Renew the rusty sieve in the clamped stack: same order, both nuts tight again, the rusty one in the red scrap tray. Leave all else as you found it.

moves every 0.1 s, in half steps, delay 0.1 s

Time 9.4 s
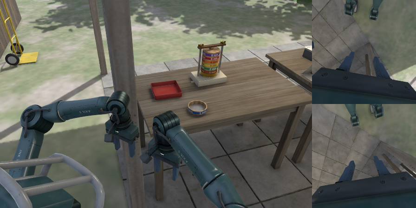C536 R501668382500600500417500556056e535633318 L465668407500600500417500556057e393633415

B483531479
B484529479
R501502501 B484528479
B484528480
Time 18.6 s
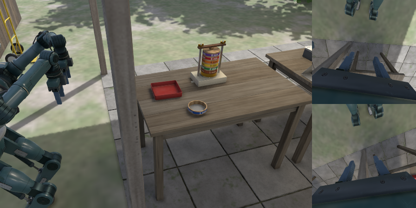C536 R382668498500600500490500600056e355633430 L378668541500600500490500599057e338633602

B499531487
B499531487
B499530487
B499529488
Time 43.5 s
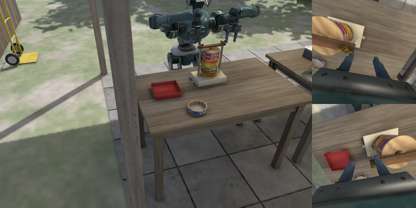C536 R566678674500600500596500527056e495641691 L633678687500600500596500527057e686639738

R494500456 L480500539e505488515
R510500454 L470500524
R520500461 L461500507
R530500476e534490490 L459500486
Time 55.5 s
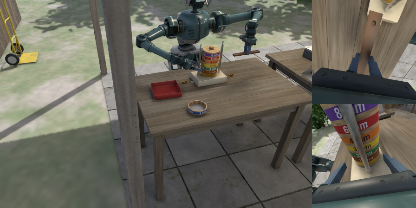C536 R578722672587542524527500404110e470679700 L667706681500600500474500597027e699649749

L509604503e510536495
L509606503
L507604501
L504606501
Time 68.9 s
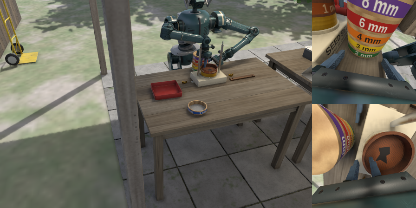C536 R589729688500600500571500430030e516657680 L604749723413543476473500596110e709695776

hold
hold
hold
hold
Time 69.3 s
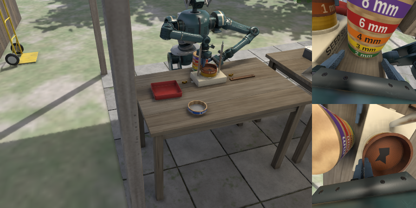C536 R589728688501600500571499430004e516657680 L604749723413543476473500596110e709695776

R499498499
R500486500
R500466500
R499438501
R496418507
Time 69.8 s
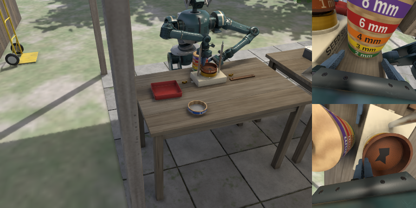C536 R589723688500600500571500430004e515653681 L604749723413543476473500596110e709695776

R492406517
R487408532
R474438557e481458520
R457470578
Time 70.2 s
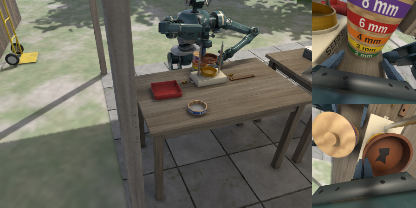C536 R587704694501600500571499430004e511644684 L604749723413543476473500596110e709695776

R436490569
R417500545501500501500
R403506513
R399508485
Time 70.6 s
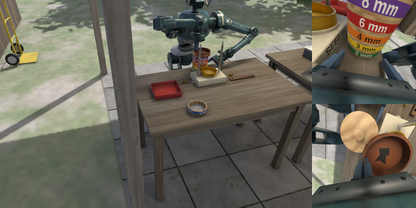C536 R574702706500600499571499430004e501643688 L604749723413543476473500596110e709695776

R400510466e388540549
R405516455e398542556
R418522442
R427526429500500500500
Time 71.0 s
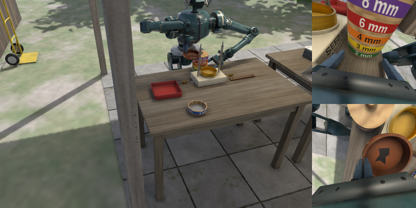C536 R550704698500600500571500430004e473654700 L604749723413543476473500596110e709695776

R432530420
R432532417
R434532419
R434532419
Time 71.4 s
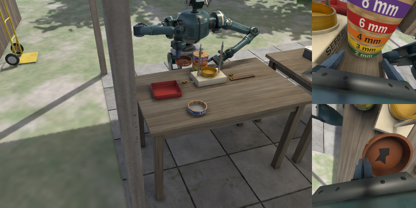C536 R537710683500600500571500430004e465661706 L604749723413543476473500596110e709695776

R434530419
R432530417e489512512
R432532417e493508507
R434534419e500504500
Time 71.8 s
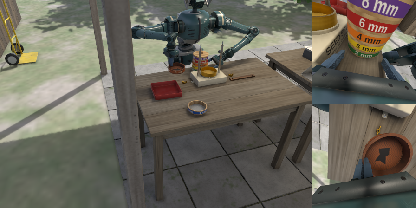C536 R520717663500600500571500430004e461666710 L604749723413543476473500596110e709695776

R435538420
R440542424
R456552448
R474554470
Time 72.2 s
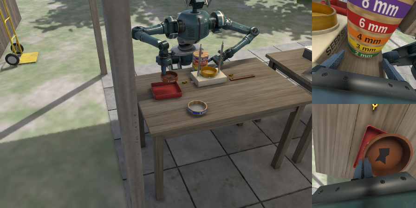C536 R507726647500600500571500429004e463668708 L604749723413543476473500596110e709695776

R488536486
R497512494499500499500
hold
hold
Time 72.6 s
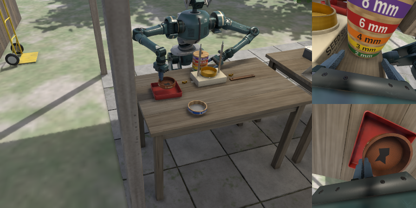C536 R504732645500600500571500430004e463669707 L604749723413543476473500596110e709695776

R494522503
R487544505
R487556505
R494556503
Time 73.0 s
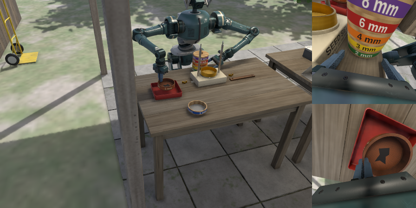C536 R503738645500600500571500430004e463671708 L604749723413543476473500596110e709695776

R499544501
R500530500
R500514500
hold
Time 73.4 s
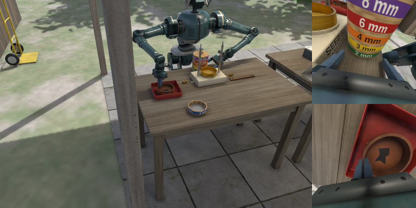C536 R502747645500600500571500430004e463673707 L604749723413543476473500596110e709695776

R500500500
hold
R500500500500500500516
hold
hold
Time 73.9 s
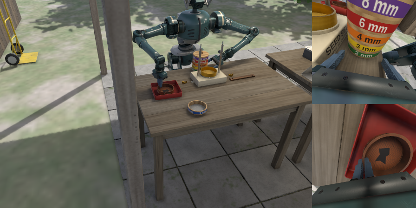C536 R502747645500600499571500430011e463673707 L604749723413543476473500596110e709695776

hold
R500496500
R500476500
R503452497500500500510
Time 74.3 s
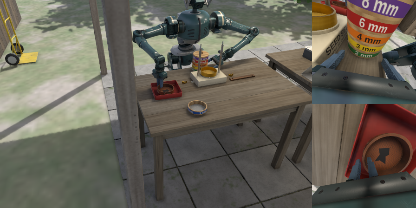C536 R502746646500600500571500430020e463673707 L604749723413543476473500596110e709695776

R515436487499504499500e505480494
R533436473497508497500e518478478
R555460456494514497500e536484459
R570490443493518496500e549490448
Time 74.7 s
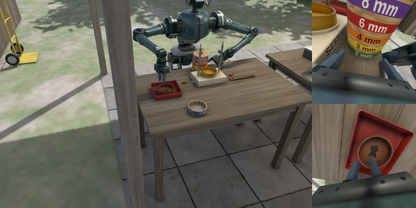C536 R508733641501600497568497427030e465669706 L604749723413543476473500596110e709695776

R576504437491522495500
R577506435490522496500
R577506435490520496500
R577504435490520493500
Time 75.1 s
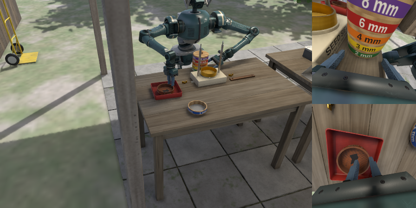C536 R527734625504599490554489416030e481668691 L604749723413543476473500596110e709695776

R576504437490522493500
R576504437489522495500
R576506437490520496500
R577504435490520496500
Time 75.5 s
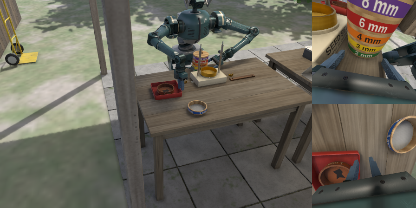C536 R544735612506598482539481410030e497670682 L604749723413543476473500596110e709695776

R577504435489520495500
R573504437489520495500
R558512450493516496500
R541518465494512497500
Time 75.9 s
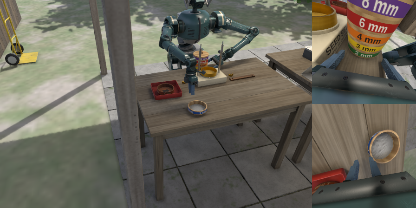C536 R559736599506597475524474406030e519674678 L604749723413543476473500596110e709695776

R521514481496506499500
hold
R499500499
hold
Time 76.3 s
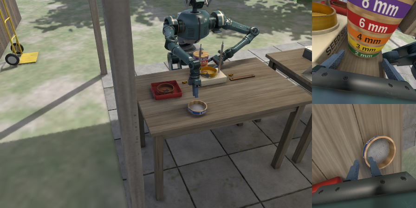C536 R562738597506596473522473406030e524676678 L604749723413543476473500596110e709695776

R499502499
R493508493493502499500
R490516490489502498500
R491526489491502497500
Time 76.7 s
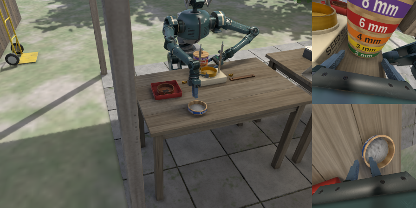C536 R560740595507595469521468407030e521677678 L604749723413543476473500596110e709695776

R495532487494500497500
R500534489
R501532493
R501520496
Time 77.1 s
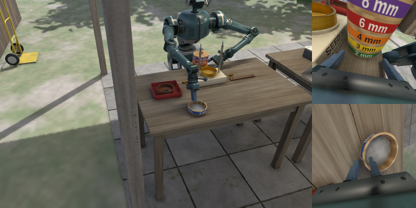C536 R560747593508594467520466408030e524681678 L604749723413543476473500596110e709695776

hold
hold
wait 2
R500500500500500500470
hold
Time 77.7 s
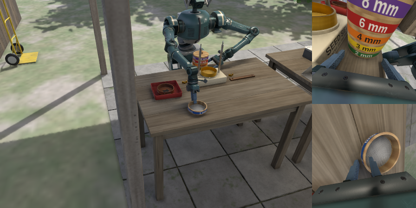C536 R560748593508594467520466408030e524682678 L604749723413543476473500596110e709695776

hold
hold
hold
hold
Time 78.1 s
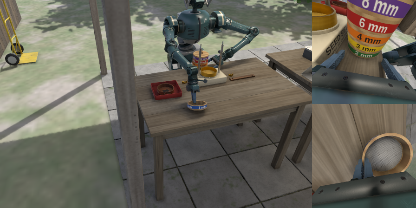C536 R560748593508594467520466408005e524682678 L604749723413543476473500596110e709695776

R500496500
R499480504
R496460513
R495438523
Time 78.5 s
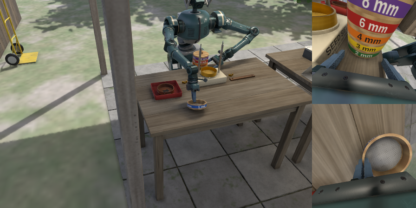C536 R560744594508594467520466408004e520679678 L604749723413543476473500596110e709695776

R491422536e441440505 Le500500500
R486426558503494503500
R481440578507488504500
R477456591511484505500
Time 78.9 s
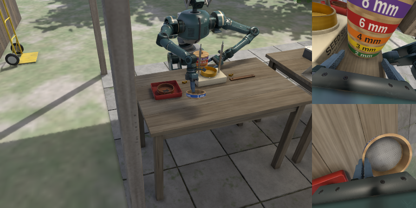C536 R558730604507594468524467409004e509669679 L604749723413543476473500596110e709695776

R476468598511482505500
R476472601511482505500
R476472601511482505500
R478472603511482505500
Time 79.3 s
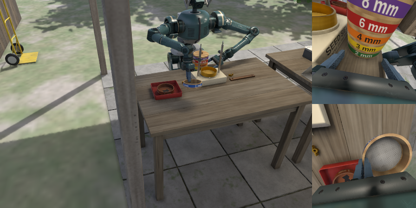C536 R552721628507597477538476411004e489661687 L604749723413543476473500596110e709695776

R476472601511482505500e449480534
R476472601511482505500
R476472601511482505500
R476472601510482507500
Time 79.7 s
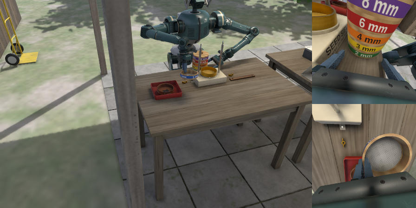C536 R547716647506599484549483415004e480659693 L604749723413543476473500596110e709695776

R475472600510482507500
R475472600511482505500
R478470600511482505500e466496534
R482470601511480505500e475492529
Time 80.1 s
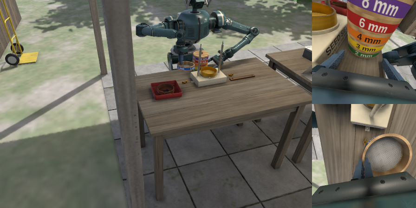C536 R542710669503600492561491421004e471658701 L604749723413543476473500596110e709695776

R492472602511480505500e482490522
R512474599510484504500e500482506
R533476591507490504500
R559482575
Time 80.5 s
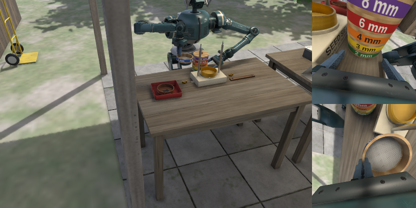C536 R543703694500600499571499430004e469654704 L604749723413543476473500596110e709695776

R580488558
R593492544e597448446
R600492534e609448451
R603492525e613458458
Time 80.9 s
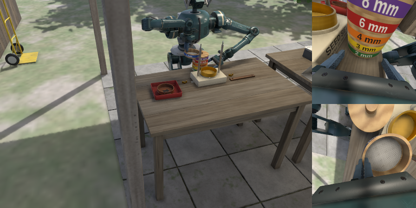C536 R563701704499600500571500430004e489643693 L604749723413543476473500596110e709695776

R602494514e611468467
R594496481
R580500447
R561516426
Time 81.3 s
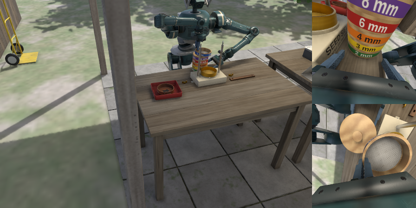C536 R582700701500600500571500430004e509640687 L604749723413543476473500596110e709695776

R546534422
R531562441
R516586466e519538482
R507584484
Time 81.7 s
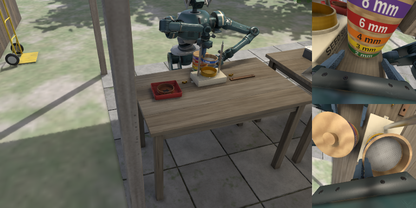C536 R589713688500600500571500430004e515647683 L604749723413543476473500596110e709695776

R503566494
R501536499
R500512500
hold
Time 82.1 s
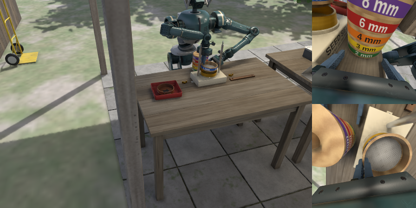C536 R589723688500600500571500430004e516651681 L604749723413543476473500596110e709695776

hold
R501506499
R504514498
R504518498
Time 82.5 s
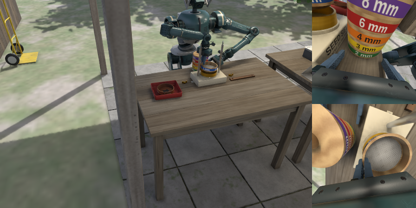C536 R590724688500600500571500430004e517652681 L604749723413543476473500596110e709695776

R504518498
R501518499
R500516500
R500512500
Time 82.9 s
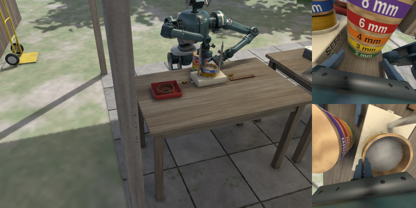C536 R590727687501600499571499430004e517654680 L604749723413543476473500596110e709695776

hold
hold
R501502499
R501500499500500503526
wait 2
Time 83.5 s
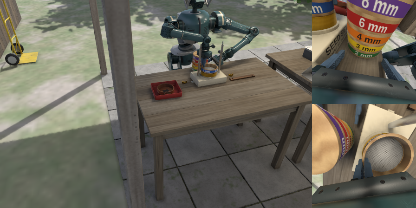C536 R590728687500600499571499430011e518654680 L604749723413543476473500596110e709695776

hold
hold
hold
R500496500
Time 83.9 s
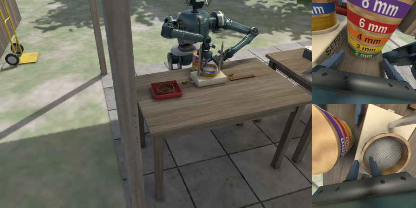C536 R590728687500600499571500430030e518654680 L604749723413543476473500596110e709695776

R500474500
R499448501501502499500
R490428510504504496500
R478418523507504490540e451464520
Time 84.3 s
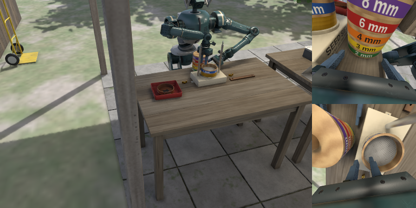C536 R589718688501600501570500429030e515650682 L604749723413543476473500596110e709695776

R464428538509508481540
R453448547515512475540
R453476541518514473540
R459500532518512473540
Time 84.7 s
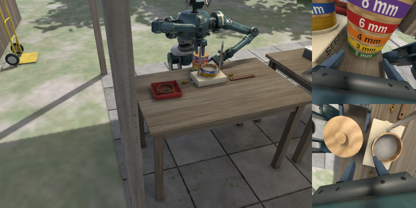C536 R580706697519598509564495423061e495649688 L604749723413543476473500596110e709695776

R461516527518512473540
R460524522518514473539
R458528521518514473500
R460528520518512473500
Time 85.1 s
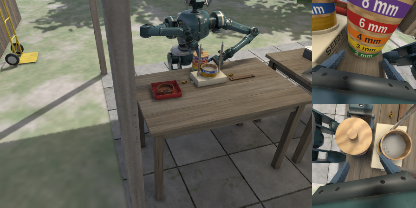C536 R571711702541589518555492417097e474661698 L604749723413543476473500596110e709695776

R464530518518512473500
R468532517518514473500
R475538518518514473500
R482544516516514471500
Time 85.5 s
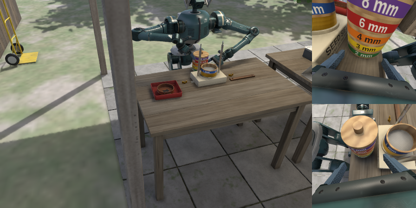C536 R564717705558578523546492411109e461670710 L604749723413543476473500596110e709695776

R493552516516514471500
R500558514518512473500
R507562512518512473500
R514566511516514474500
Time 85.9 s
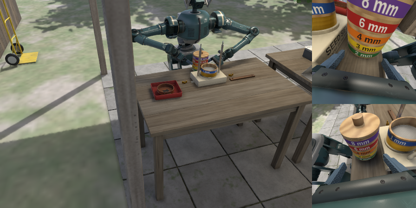C536 R563731709578557526534496406109e454677722 L604749723413543476473500596110e709695776

R522568512515512475500
R527566512512510478500
R533556512505506489500e528532458
R536542512501502496500e531528458
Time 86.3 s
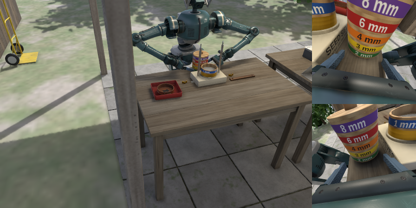C536 R569746712587543524527500404109e459684715 L604749723413543476473500596110e709695776

R524522506e519520477
hold
R500500500
hold
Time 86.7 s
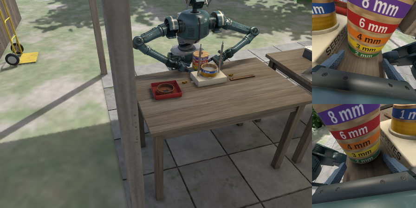C536 R572749713587542524527500404109e461687712 L604749723413543476473500596110e709695776

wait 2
R509504505 L490502496
R517510508 L480504492499500501500
R520510508 L480504492
R519506506 L481502494
